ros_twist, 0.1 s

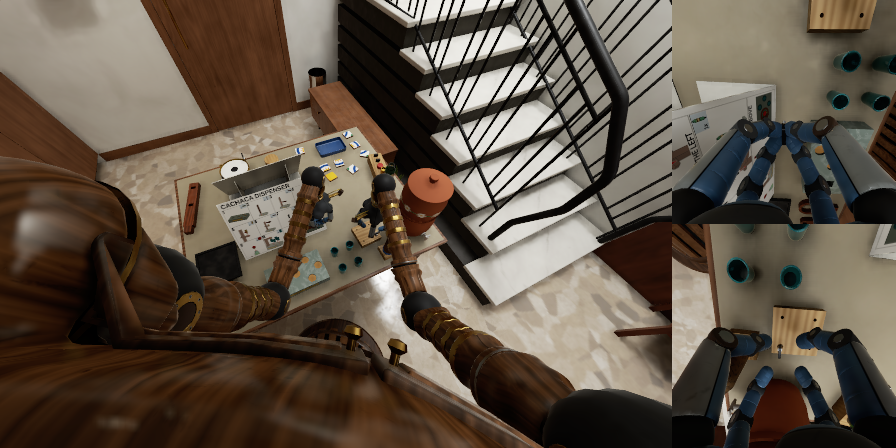R 632 9 133, -1 -1 -100, 100 5 -1, 55, tips 0 -37 179, 37 0 179, 0 37 179, -37 0 179. L 581 248 150, 0 0 -100, -2 -100 0, 6, tips 0 14 177, 12 -2 178, 2 -13 177, -11 2 177. Base. Camera 102 21 1018, 48 15 -86, 29 -96 0

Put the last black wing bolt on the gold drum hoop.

right_twist: {linear: {x: 0.045, y: -0.075, z: -0.082}, angular: {x: 0.01, y: 0.01, z: -0.20}}
right_gripper: {position: 0.054}
right_thumb: {thumb_x: 0.000, thumb_y: 0.000, thumb_z: 0.000}
right_index: {index_x: 0.000, index_y: 0.000, index_z: 0.000}
right_middle: {middle_x: 0.000, middle_y: 0.000, middle_z: 0.000}
right_ring: {ring_x: 0.000, ring_y: 0.000, ring_z: 0.000}
left_twist: {linear: {x: 0.000, y: 0.000, z: 0.000}, angular: {x: 0.00, y: 0.00, z: 0.00}}
left_gripper: {position: 0.000}
left_thumb: {thumb_x: 0.000, thumb_y: 0.000, thumb_z: 0.000}
left_index: {index_x: 0.000, index_y: 0.000, index_z: 0.000}
left_middle: {middle_x: 0.000, middle_y: 0.000, middle_z: 0.000}
left_ring: {ring_x: 0.000, ring_y: 0.000, ring_z: 0.000}
cmd_vel: {linear: {x: 0.000, y: 0.000}, angular: {z: 0.00}}
